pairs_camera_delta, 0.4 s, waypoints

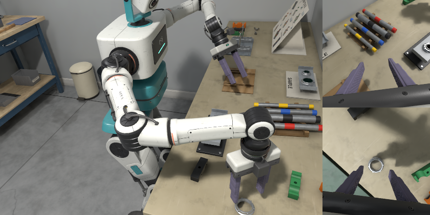R 247 244 750, 10 80 59, 95 -26 20, 73. L 345 -133 1168, 45 89 7, -77 43 -47, 70. Base. Camera 1584, -10 -81 -58

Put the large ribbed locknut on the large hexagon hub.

R: position x=+4 y=+50 z=+36 rotation rx=-0.4 ry=-0.1 rz=+0.0 | base forward=+0 left=+0 turn_left=+0.0
